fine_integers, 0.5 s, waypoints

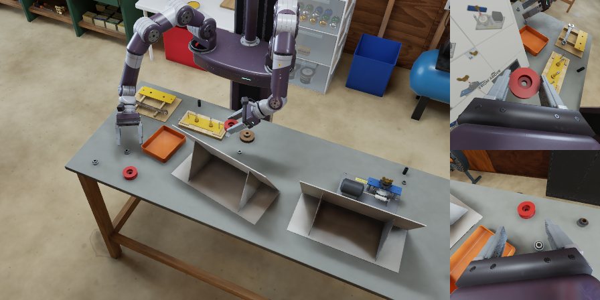R 598 -268 84, 70 41 -58, 51 -86 0, 80. L 406 114 178, 29 -72 -63, -93 -37 -1, 59. Base. Camera 1539 593 1452, -59 -27 -76, -42 91 1
59843,-26799,8391,-25044,-6829,-12934,8034,40645,11365,17832,20433,-13888,9822,5863,0,0,0

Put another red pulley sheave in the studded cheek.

67624,-22780,4891,-25103,-6871,-12916,8034,40697,11390,17819,20434,-13886,9820,4867,1,-3,0
